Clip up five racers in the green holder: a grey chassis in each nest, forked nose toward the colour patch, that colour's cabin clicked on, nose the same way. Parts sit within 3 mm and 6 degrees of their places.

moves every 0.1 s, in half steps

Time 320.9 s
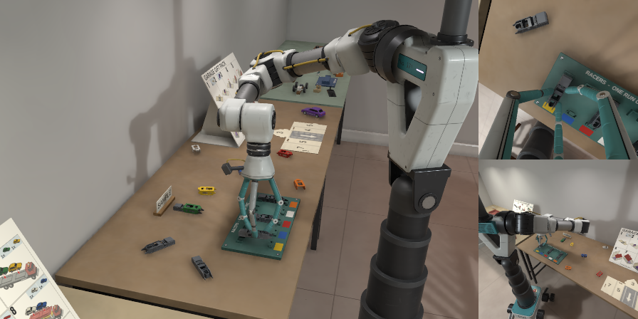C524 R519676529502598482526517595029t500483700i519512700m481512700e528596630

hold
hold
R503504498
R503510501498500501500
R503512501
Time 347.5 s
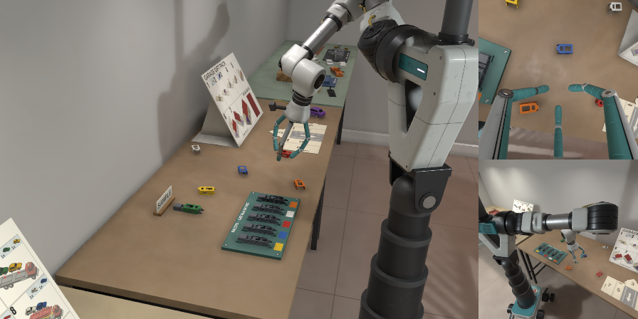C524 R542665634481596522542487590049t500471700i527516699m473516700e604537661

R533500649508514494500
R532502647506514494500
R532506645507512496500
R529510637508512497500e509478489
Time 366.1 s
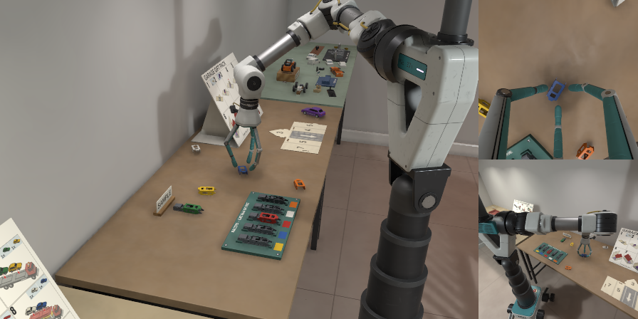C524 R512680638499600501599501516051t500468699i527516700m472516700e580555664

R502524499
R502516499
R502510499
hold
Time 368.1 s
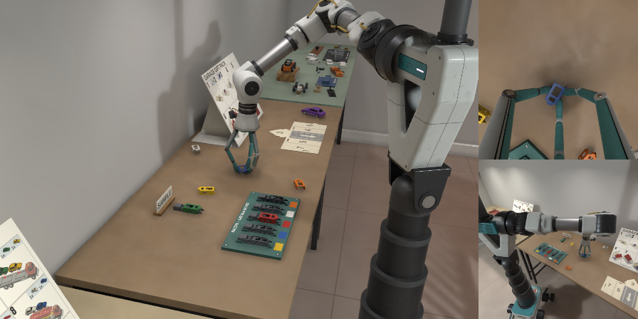C524 R512683638500600500599500516025t500475700i513510699m488510699e579557664

R505448479504496507500
R510426462509492513500
R517422433515482522500
R520430407518472527500e529474500
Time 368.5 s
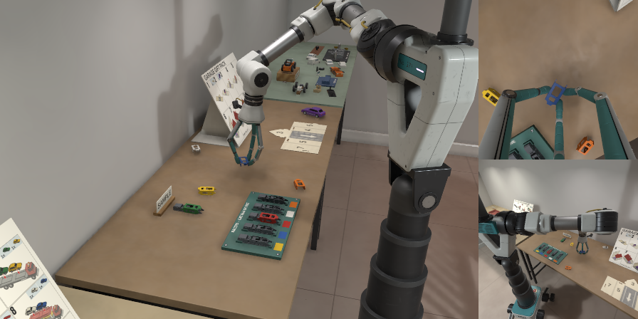C524 R512674633493600504598506520025t500475700i513510699m488510699e583551664

R522446386521464527500e510496501
R524460375521458524500
R526472362518452519500
R525482355513448513500
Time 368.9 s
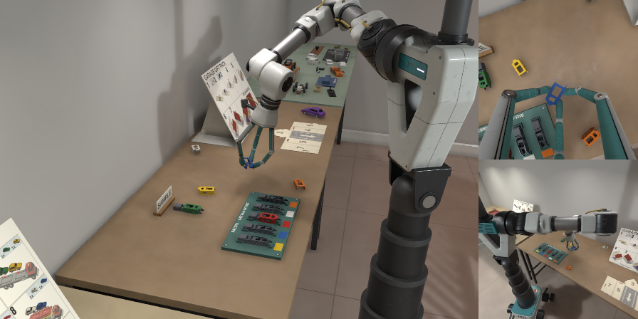C524 R515666614477597512589516543025t500475700i513510699m488510699e582553664

R525488351509444506500
R524494346506442501500
R525498343501442494500
R525500343497440488500
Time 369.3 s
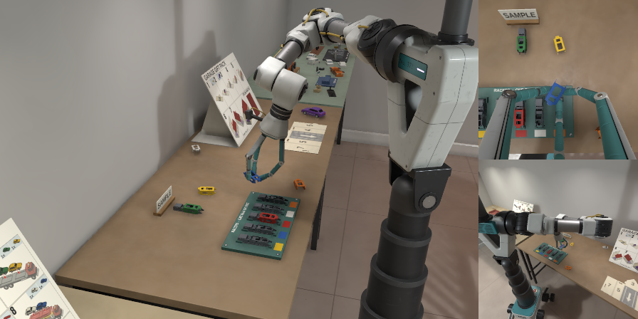C524 R519665585472596506566515573025t500475700i513510699m488510699e568567662

R523504345492440484500
R520508347483440482500
R520520354475442481500e438562458
R518530365471446481500
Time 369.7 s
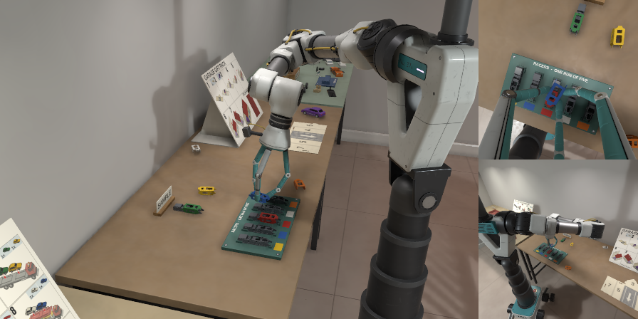C524 R523668559484598489539517590025t500475700i513510699m487510699e553582653

R515542393472458483500
R512546425477472487500
R507538457484486491500
R505526479492494496500
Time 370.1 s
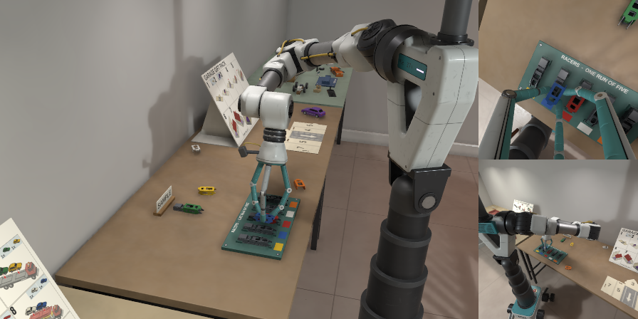C524 R525675546494597475526525593025t500475700i513510699m488510699e548589649

R502512492
hold
hold
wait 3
R503504498
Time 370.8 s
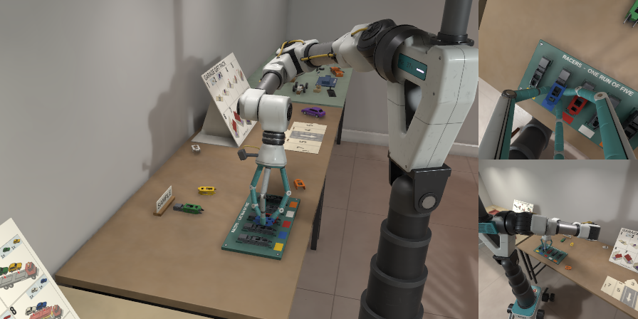C524 R525676545495597474526526593025t500475700i513510699m488510699e548590649

R502508496
R502510496
R502508496
R502506496
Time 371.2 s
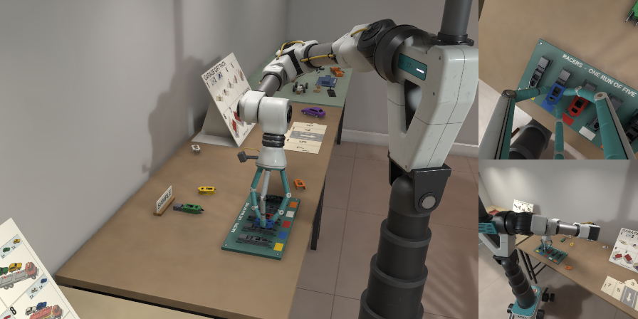C524 R525678545495597474526526593025t500475700i513510699m488510699e548591648

R501502494503498501500
R501500490515498497500
R498498487527500494500
R499500484533500492500
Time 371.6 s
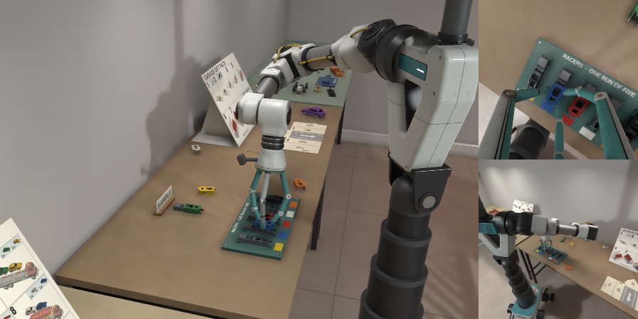C524 R525678545496598481526520595025t500475700i513510699m488510699e544595644

R498500487532500493500
R502502492521500495500
R502506496
R503508501
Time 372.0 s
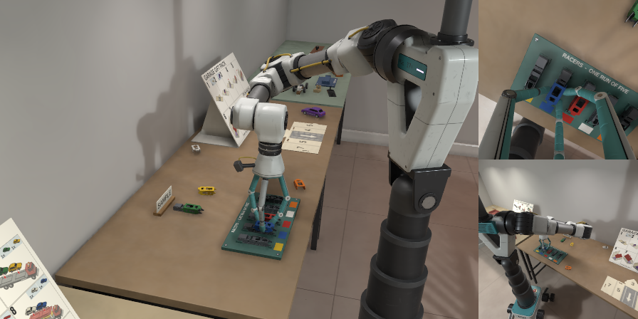C524 R525679544499600494526506596025t500475700i513510699m488510699e536600636

R503508501
R502506499
hold
hold
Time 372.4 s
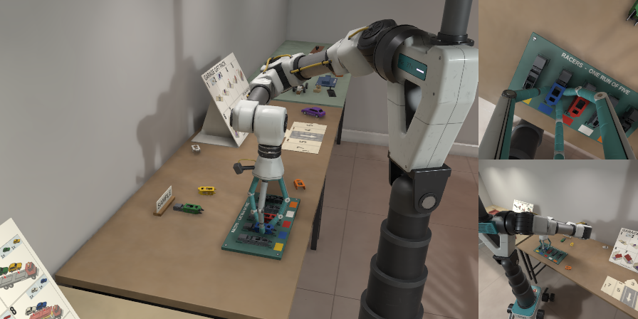C524 R525681544499600495526505596025t500475700i513510699m488510699e536600635

R503500498
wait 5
R503500501
hold
hold
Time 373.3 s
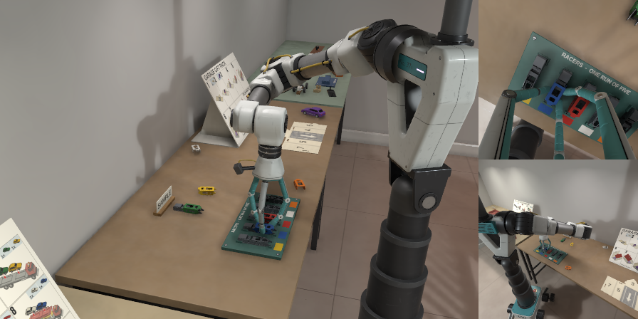C524 R525681544499600494526506596025t500475700i513510699m488510699e536601636

hold
Rt500491500i509505500m492505500
Rt500485500i514508500m486508500
Rt500484499i514508500m486508500
Rt500495499i507504500m492504500
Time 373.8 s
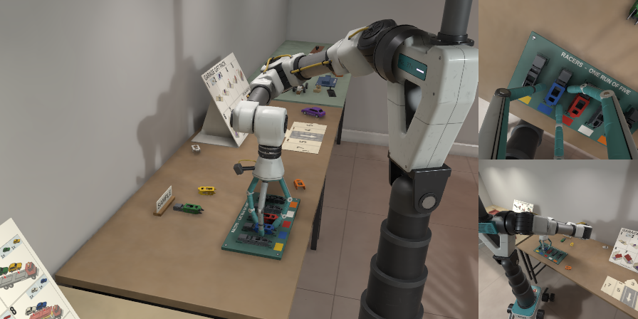C524 R525681544499600495526505596053t500461700i525516699m475517699e536601636

Rt500506499i499498500m500498500
Rt500510500i496496500m503496500
hold
Rt500504500
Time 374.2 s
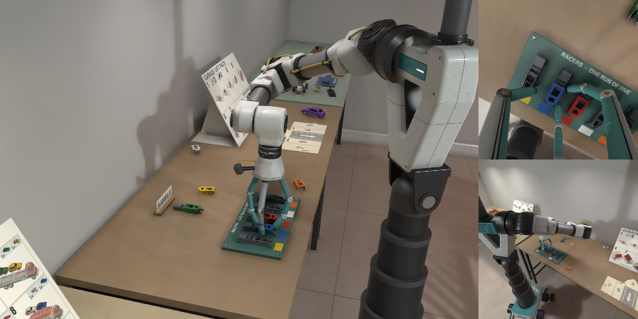C524 R525681544499600495526505596046t500469699i524514699m476515699e536601636

hold
hold
R503486498
R503474498
R502466496503500501500
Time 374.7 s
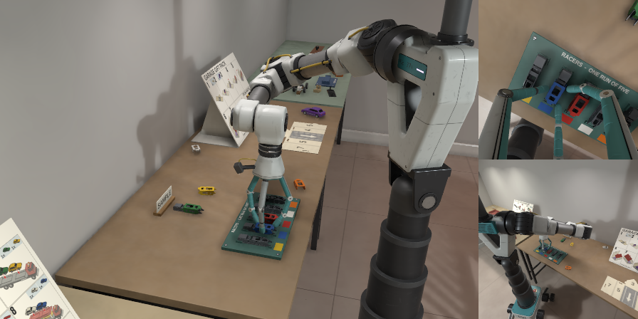C524 R525680544499600495526505596043t500471699i523514699m476514699e536600636

R501466494504500499500
R501476494
R501486494
hold
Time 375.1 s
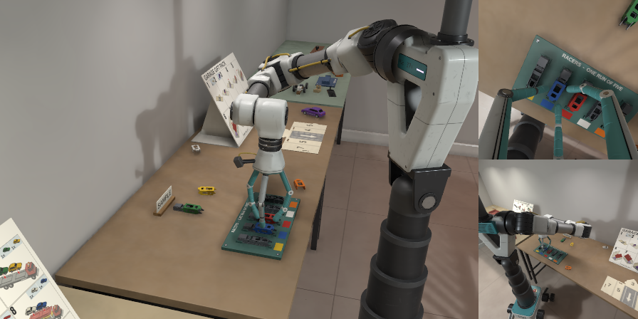C524 R525676544500600496526504596043t500471699i523514699m476514699e534599634

hold
R502498499
hold
R501498497503498501500t500505500i496498500m504497500
R499500491507496500500t500511500i492495500m509495500
R498500489507496500500t500511500i491494500m509494500
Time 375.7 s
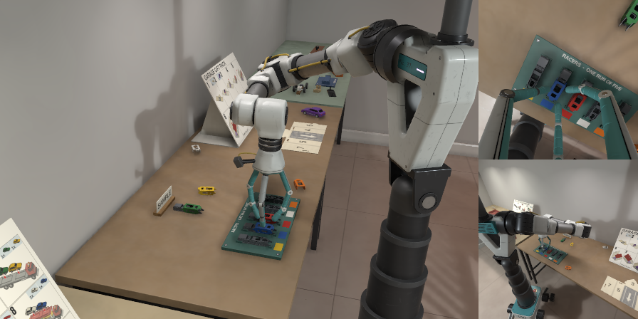C524 R525675544500600498525502597033t500477699i519511699m481511699e533600633

R499502491t500501500i500499500m501499500
R501502494503500501500t500511496i487492495m513492495
R503504498t500502500i499500500m501499500
R503508498t500502501i499500501m501499501
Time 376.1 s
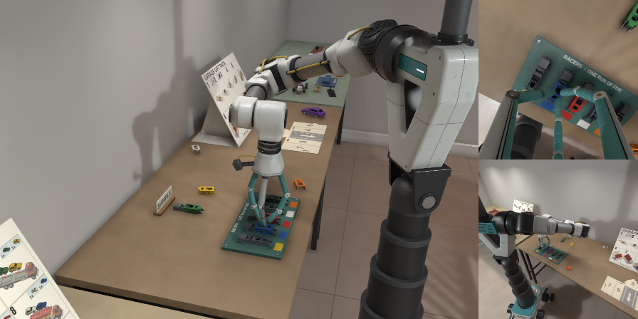C524 R524676543500600500525500597009t500487697i509505696m491505697e532601631

R502512499t500499501i500500501m500500501
R502514499t500518493i477487490m523487490
R502516499t500501501i500500501m500500501
R502516499t500506499i494496498m507496498
